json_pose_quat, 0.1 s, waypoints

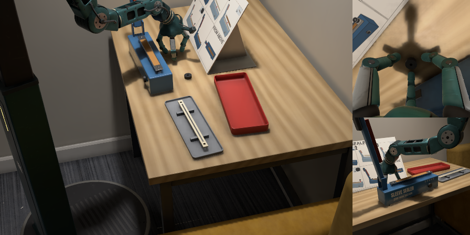R 520 93 18, 6 3 -100, -100 0 -6, 53, tips 0 -35 152, 30 17 152, -30 18 152. Base. Camera -358 -1425 1056, 39 69 -61, 85 -53 -5
{"arm": {"position": [0.520, 0.093, 0.018], "rotation": [0.034, -0.706, 0.707, -0.011], "gripper": 0.053, "thumb": [0.000, -0.035, 0.152], "index": [0.030, 0.017, 0.152], "middle": [-0.030, 0.018, 0.152]}, "base": [0.000, 0.000, 0.000]}

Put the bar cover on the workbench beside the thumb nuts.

{"arm": {"position": [0.520, 0.093, 0.023], "thumb": [0.000, -0.036, 0.153], "index": [0.030, 0.018, 0.152]}}
